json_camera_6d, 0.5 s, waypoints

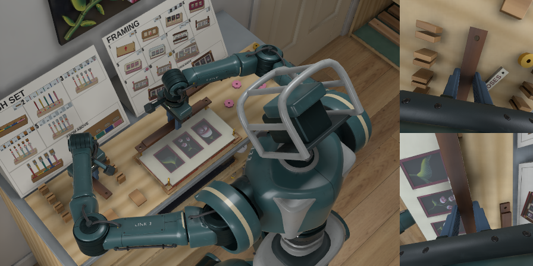R -80 -34 1824, -4 54 84, -67 -64 38, 25. L -334 144 1768, -3 55 84, -67 61 -42, 25. Base. Camera 1588, 3 -55 -83
{"right": {"position": [-0.080, -0.034, 1.824], "rotation": [-0.742, 0.549, -0.384, -0.669, -0.640, 0.378], "gripper": 0.025}, "left": {"position": [-0.334, 0.144, 1.768], "rotation": [0.744, 0.572, -0.345, -0.668, 0.612, -0.423], "gripper": 0.025}, "base": [0.000, 0.000, 0.000]}

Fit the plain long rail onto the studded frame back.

{"right": {"position": [-0.080, -0.030, 1.831], "rotation": [-0.742, 0.544, -0.392, -0.670, -0.635, 0.385], "gripper": 0.013}, "left": {"position": [-0.334, 0.144, 1.768], "rotation": [0.744, 0.572, -0.345, -0.667, 0.612, -0.424], "gripper": 0.013}, "base": [0.000, 0.000, 0.000]}
